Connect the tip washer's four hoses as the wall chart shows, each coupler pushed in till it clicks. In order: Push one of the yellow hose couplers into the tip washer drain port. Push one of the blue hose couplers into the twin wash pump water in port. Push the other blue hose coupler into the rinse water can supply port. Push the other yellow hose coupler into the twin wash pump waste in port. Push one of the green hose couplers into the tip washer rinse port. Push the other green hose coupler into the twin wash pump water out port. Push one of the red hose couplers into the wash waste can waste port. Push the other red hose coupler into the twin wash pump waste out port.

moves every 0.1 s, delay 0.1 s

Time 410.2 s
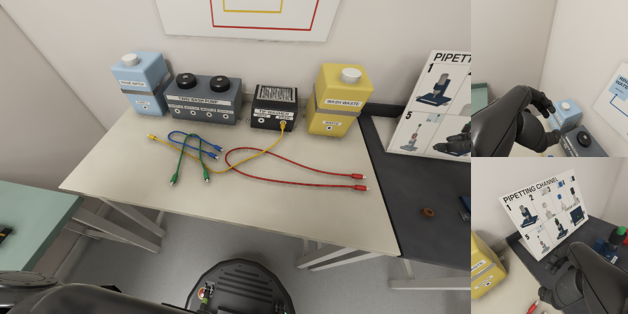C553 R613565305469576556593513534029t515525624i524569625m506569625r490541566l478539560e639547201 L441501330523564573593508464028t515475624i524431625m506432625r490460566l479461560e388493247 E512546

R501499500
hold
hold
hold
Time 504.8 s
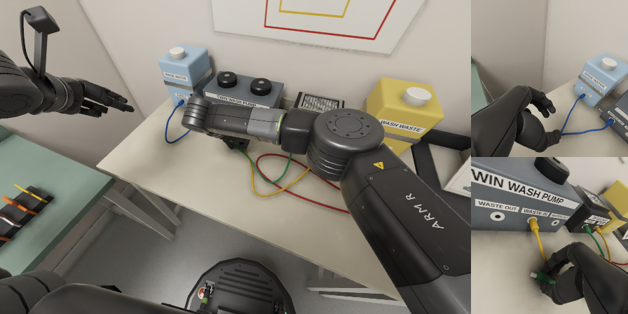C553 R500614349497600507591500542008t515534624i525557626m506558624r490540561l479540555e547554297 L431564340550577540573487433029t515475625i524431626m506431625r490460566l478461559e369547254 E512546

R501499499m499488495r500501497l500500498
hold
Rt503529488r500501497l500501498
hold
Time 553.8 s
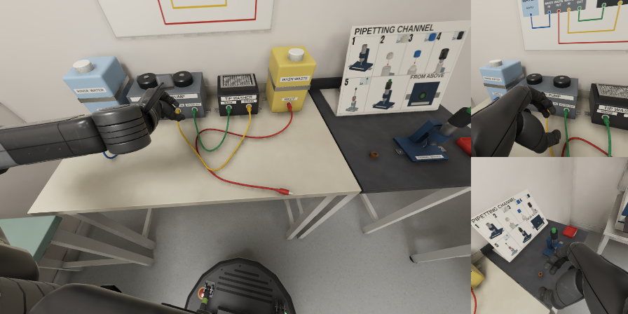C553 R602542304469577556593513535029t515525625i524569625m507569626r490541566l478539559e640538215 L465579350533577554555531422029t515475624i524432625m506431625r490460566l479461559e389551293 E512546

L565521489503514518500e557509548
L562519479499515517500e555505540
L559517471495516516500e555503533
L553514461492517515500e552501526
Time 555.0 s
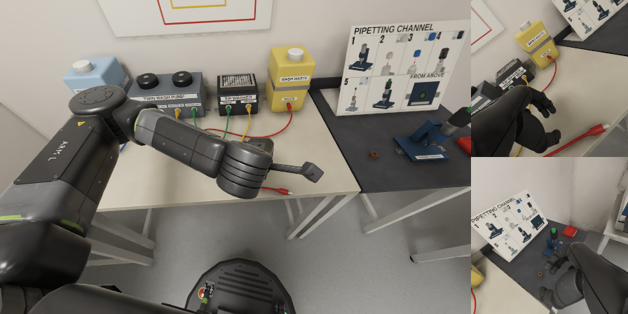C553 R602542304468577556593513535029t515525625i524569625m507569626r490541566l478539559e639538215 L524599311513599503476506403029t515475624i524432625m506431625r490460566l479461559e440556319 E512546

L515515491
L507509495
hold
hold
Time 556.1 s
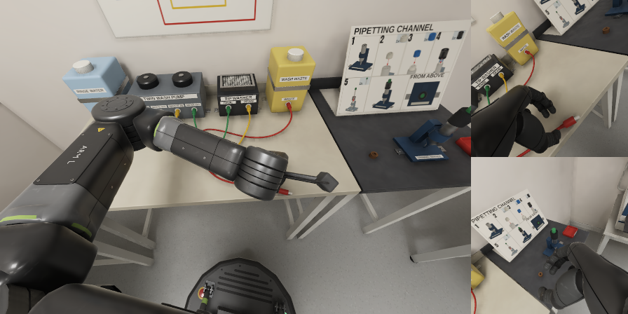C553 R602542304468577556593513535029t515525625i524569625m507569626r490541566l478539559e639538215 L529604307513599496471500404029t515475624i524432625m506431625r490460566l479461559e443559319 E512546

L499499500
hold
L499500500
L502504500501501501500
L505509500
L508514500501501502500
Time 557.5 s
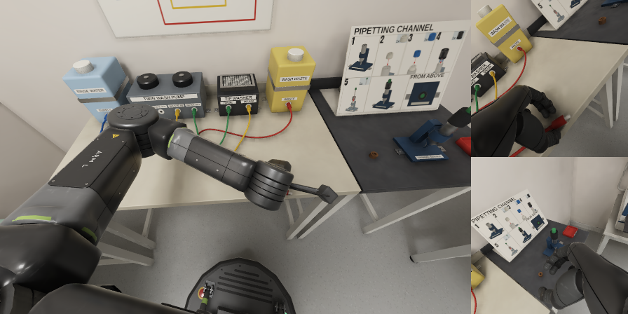C553 R602542304468576556593513535029t515525625i524569625m507569626r490541566l478539559e639538215 L533614308511599497470501405028t515475624i524432625m506432624r490460566l479461559e448564318 E512546

Lt500495500i500505500m500503501
Lt500500501
L499502498i500505500
Li500506500m500503501
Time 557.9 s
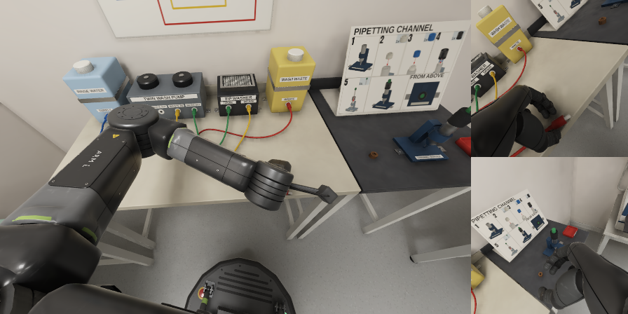C553 R602542304468576556593513535029t515525625i524569625m507569626r490541566l478539559e639538215 L533614308511599498470501405025t515475625i524436625m506434625r490460566l479461559e448564318 E512546

Lt500500499i500505500m500504501
Li500506500
Li500506500m500504501
Li500506500m500504501
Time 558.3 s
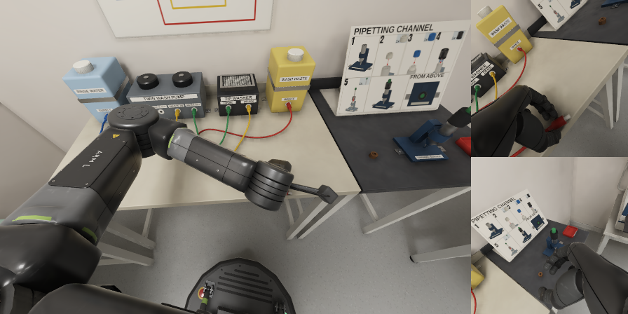C553 R602542304468577556593513535029t515525625i524569625m507569626r490541566l478539559e639538215 L533614308511599498470501405020t515475624i524442626m506438625r490460566l479461559e448564318 E512546

Li500506499
Lm500504500
Li499501499m500504500
Li499500500m500504501
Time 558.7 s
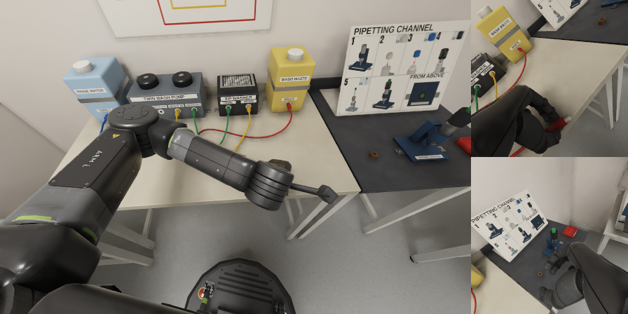C553 R602542304468577556593513535029t515525625i524569625m507569626r490541566l478539559e639538215 L533614308511599498470501405016t515476624i525448625m506443624r490460566l479461559e448564318 E512546

Lm500503501
Lm500503501
Lm500503501
Lt500493499i499503499m500499500
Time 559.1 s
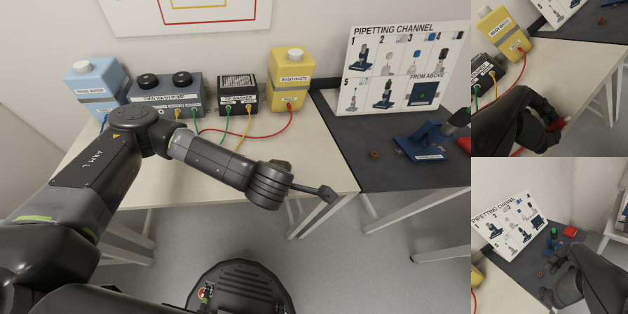C553 R602542304468576556593513535029t515525625i524569625m507569626r490541566l478539559e639538215 L533614308511599497470501405013t515476624i524447626m506448624r490460566l479461559e448564318 E512546

Lt501482496i498508497m500503498r500500497l500500498
Lt503473491i497513494m499507495
Lt503471491i497514494m499510495r500500497l501500497
Lt503471490i496515494m499510495r500500497
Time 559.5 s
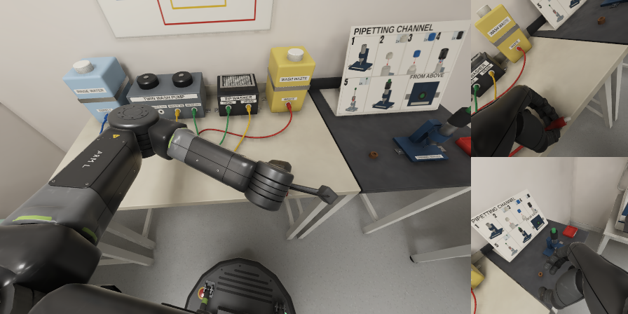C553 R602542304468576556593513535029t515525625i524569625m507569626r490541566l478539559e639538216 L533615307511599497470500405009t515472624i524448625m505450623r490460564l479461557e448564318 E512546

Lt503471490r500500497l501499498
Lt504470489i496516494m500510495r500500497l500499498
Lt504470489i498517493m501510495r500500497l500500498
L498501501500500501500l500500498
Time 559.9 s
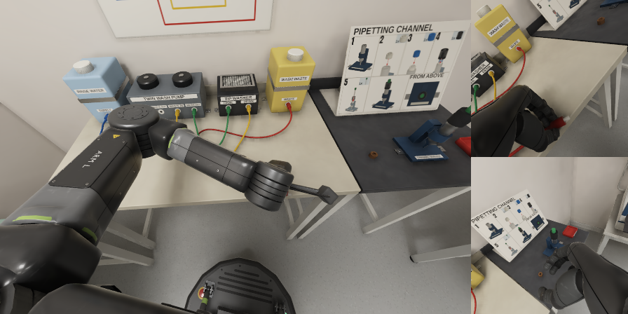C553 R602542305468576556593513535029t515525625i524569625m507569626r490541566l478539559e639538216 L533614307512599497470500405008t514472624i521448626m502451623r491460560l479460555e448564318 E512546

L498498502t504469489m503510495r500499497l500499498
L498494503
L494489507
L490486512t503475493i495513495m504508496r499499499l500499498
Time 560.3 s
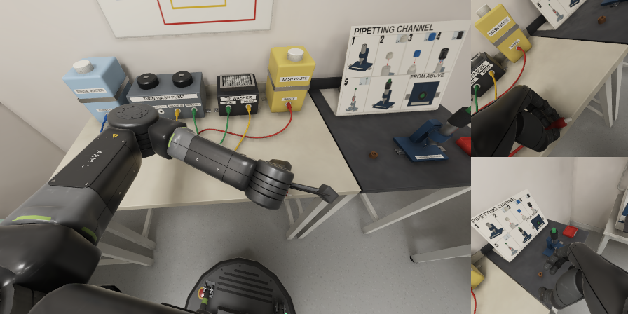C553 R602542304468577556593513535029t515525625i524569625m507569626r490541566l478539559e639538215 L533613308511599497470500405007t514472624i525449626m502450624r491459557l479459552e447563318 E512546

L483487517t503476493
L479488520m502509496r499499499
L481491518t503475492i495514494m499511495r500499499
L485494513
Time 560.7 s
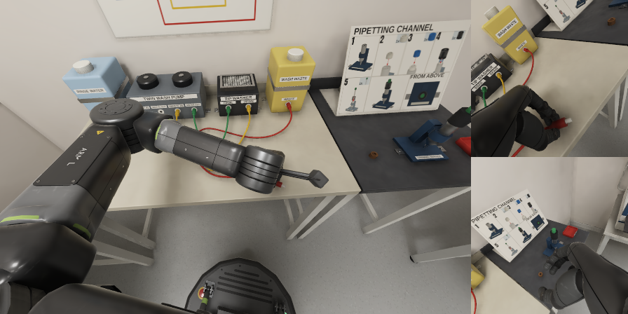C553 R602542304468576556593513535029t515525625i524569625m507569626r490541566l478539559e639538215 L527609315511599497470500405008t514472625i525449626m506450625r490458556l478458551e437560318 E512546

L492497506
Le496496500
hold
hold
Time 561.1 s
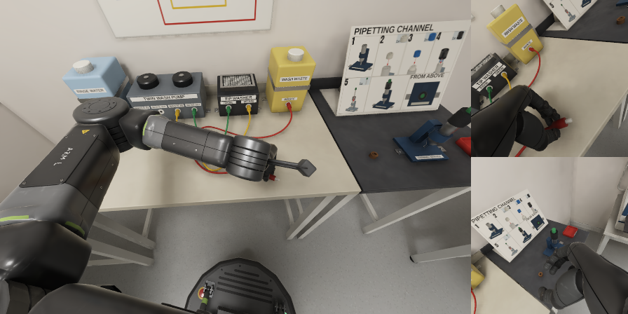C553 R602542304468576556593513535029t515525625i524569625m507569626r490541566l478539559e639538215 L524608317511599497470500405008t515473625i526450626m509450625r490458556l478458551e435559318 E512546

hold
L499506500
L499512500
L499515499
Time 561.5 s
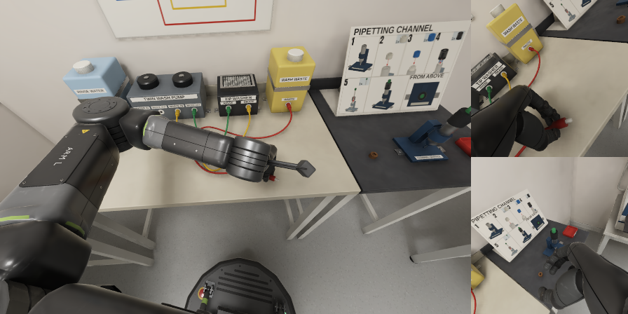C553 R602543305468577556593513535029t515525625i524569625m507569626r490541566l478539559e639538215 L524610318511599497470500405008t515473625i526450626m508450625r490458556l478458551e435560317 E512546

L499511499
L499507499
L499504500t502474492i494512495r500499500
Lt502480495i496506498m498505497r500500501l500501501
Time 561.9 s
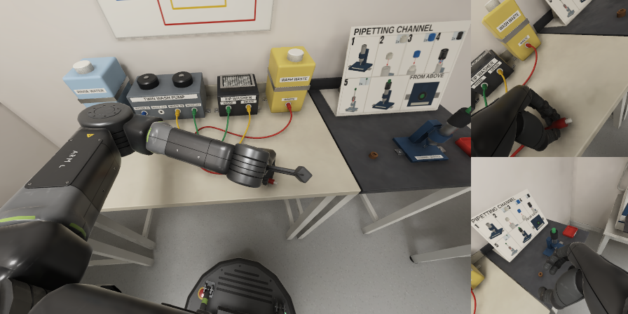C553 R602543305468577556593513535029t515525625i524569625m507569626r490541566l478539559e639538215 L524614318511599497470500405008t515473625i526450626m508450625r490458556l478458551e435563317 E512546

Lt501493498i499494500m498492499r500501506l501502505
Lt500502499i501483500m499483500l501502508
Lt500504499i500484499m500482500r500502508
Lt499506500i499485498m499487501r500501505
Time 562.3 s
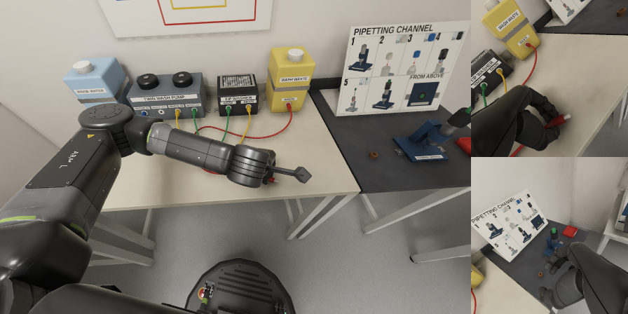C553 R602543305468577556593513535029t515525625i524569625m507569626r490541566l478539559e639538215 L524614318511599497470500405022t515472624i526435626m507435625r490459563l479461558e435563317 E512546

Lt500503500i498495499m499495500r500501503l500500502
Li498500500m499499500r500500501
L499499499500501500500m500501500
L499499498500506499500
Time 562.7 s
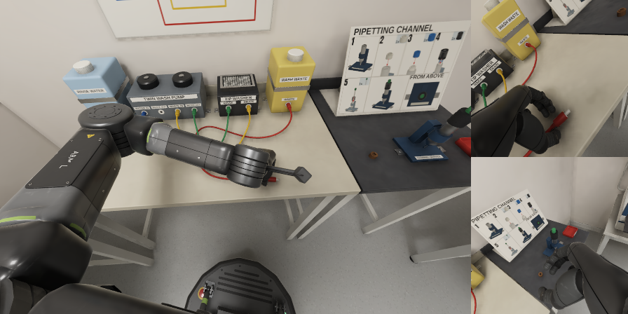C553 R602543305468577556593513535029t515525625i524569625m507569626r490541566l478539559e639538215 L524614318511599497470500405030t515476624i523431625m506431625r490460566l479461560e435563317 E512546

L498499496500511499500
L498499495500515499500e485494499
L498499495499515499500
L498499497499510499500
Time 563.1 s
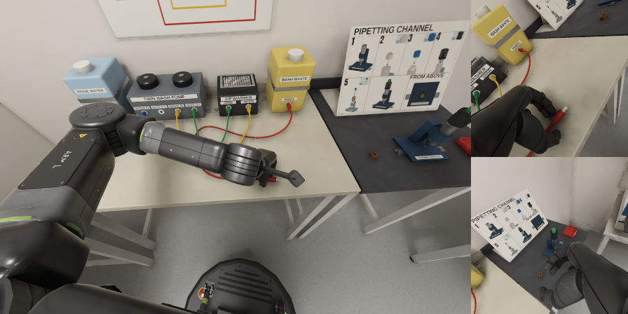C553 R602542304468577556593513535029t515525625i524569625m507569626r490541566l478539559e639538215 L524614316511599495454500411029t515476624i523431625m506431625r490460566l479461560e430561316 E512546

hold
L499499499
hold
hold
L500499499501494500500
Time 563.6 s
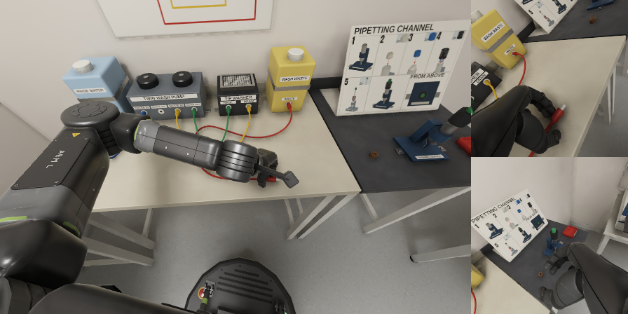C553 R602542304468576556593513535029t515525625i524569625m507569626r490541566l478539559e639538215 L524614316511599494451500413029t515476624i523431625m507431625r490460566l479461560e429561316 E512546

L500499499501488501500
L501499499501484501500
L502499500500482502500
L502499499500481501500
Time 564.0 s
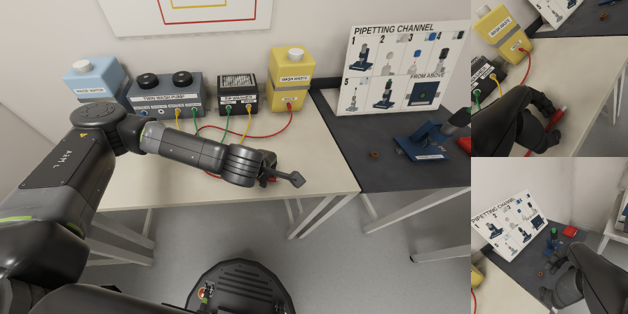C553 R602542304468577556593513535029t515525625i524569625m507569626r490541566l478539559e639538215 L524614316511599496465500406029t515476624i523431625m507431625r490460566l479461560e435563317 E512546

L501499499501481502500e525502503
L500499499501485501500
L500499500501489501500
L500501500500494501500
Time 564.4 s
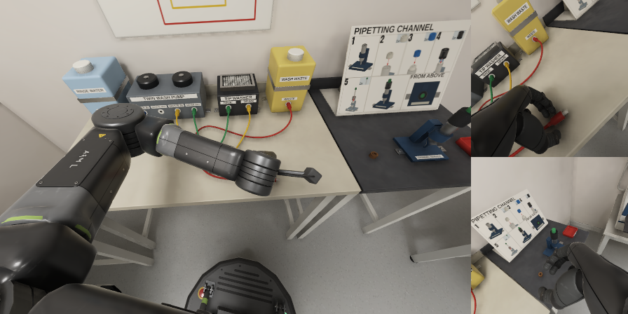C553 R602542304468576556593513535029t515525625i524569625m507569626r490541566l478539559e639538215 L525614316510600499487500401029t515476624i523431625m507431625r490460566l479461560e442564318 E512546

L500502500
L499502499
hold
Lm500499501
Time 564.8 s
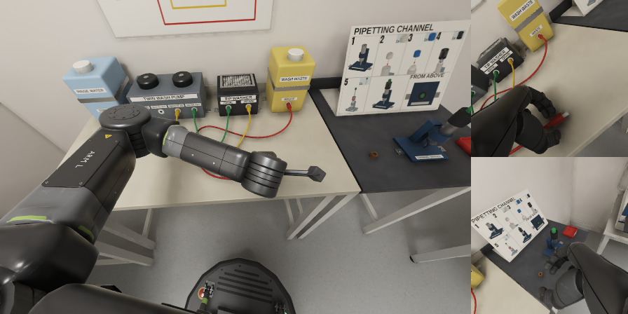C553 R602542304468577556593513535029t515525625i524569625m507569626r490541566l478539559e639538215 L525614316509600500490501400029t515476624i523431625m507432625r490460566l479461560e444564318 E512546

Lt500499501i500503500m500501501
Lt500496501i500505500m500504501
Lt500496500i500505500
Lt500494500i500505500m500505500
Lt500494500i500505500m500505500
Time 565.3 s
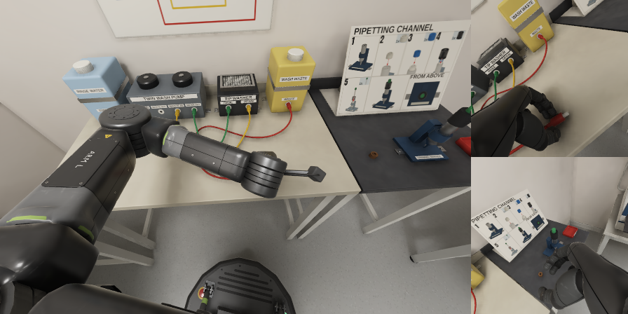C553 R602542304468577556593513535029t515525625i524569625m507569626r490541566l478539559e639538215 L525614316509600500490501400020t515472625i523437626m507435625r490460566l479461560e444564318 E512546

Li500505500m500505500
Lt500495500i500506500m500504501
Lt500494500i500504500m500504501
Lt500499499i500500499m500505500
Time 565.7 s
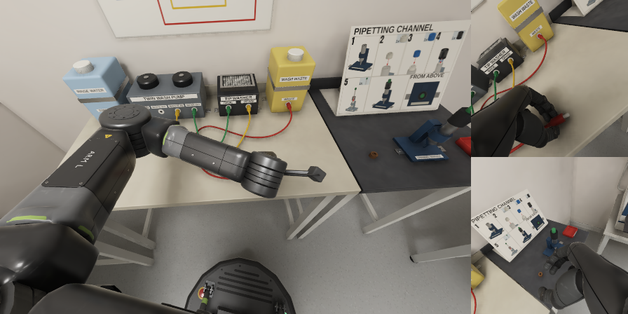C553 R602542304468576556593513535029t515525625i524569625m507569626r490541566l478539559e639538215 L525614316509600500490501400012t515468625i524441626m507441625r490460566l479461560e444564318 E512546

Lt500499499i500500499m500505500
Lm500505500
Lt501490498i499505499m499502499
Lt502479494i498510497m499506497r500499498l500500498
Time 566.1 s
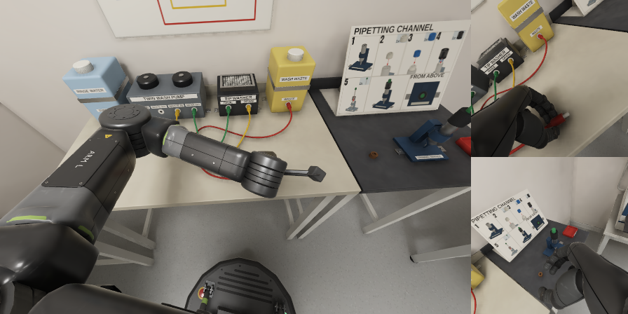C553 R602542304468577556593513535029t515525625i524569625m507569626r490541566l478539559e639538215 L525614316509600500490501400011t515469625i524441625m507445625r490460566l479461560e444564318 E512546

Lt503470489i498514495m499510494r500500497
Lt503469487i498515494m499512494l501500497
Li497516494r500500497
Lr500500497l501499498
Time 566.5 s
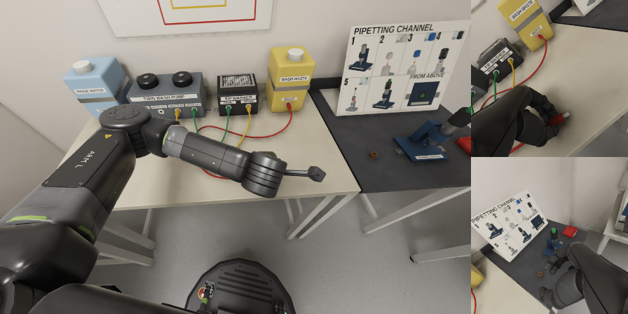C553 R602542304468576556593513535029t515525625i524569625m507569626r490541566l478539559e639538215 L525614316509600500490501400008t515466625i524441626m506444625r490460563l479461557e444564318 E512546

Lr500500497l500500498
hold
Lr500500497l500500498
L498495499500499500500
L496484500501497499500
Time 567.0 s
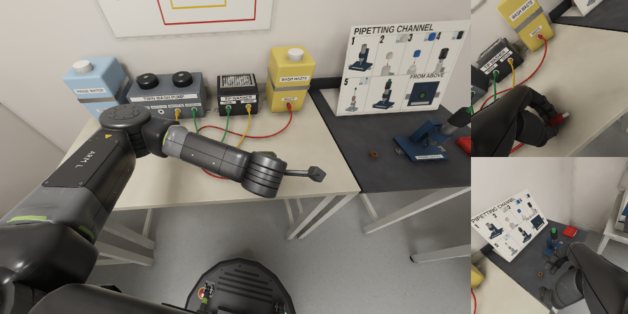C553 R602542304468576556593513535029t515525625i524569625m507569626r490541566l478539559e639538215 L525614316509600500490501400008t515466625i523441626m506444625r491460559l479460554e444564318 E512546

L490473504503492498500r499499498l500499498e499487502
L479469509505485498500e494476503
L468473514506479497500e488465503
L459480519506475496500r500498499l500499499e480459502
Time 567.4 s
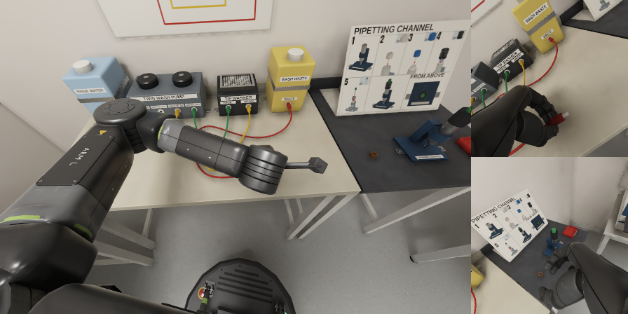C553 R602542305468576556593513535029t515525625i524569625m507569626r490541566l478539559e639538215 L520605318511599505504505400008t515465624i523441626m506444625r490459557l478459552e441556319 E512546

L453488522505474495500e473459499
L451494524504474495500e470470496
L449498525503473494500e465486493
L449500525501473493500e462500490
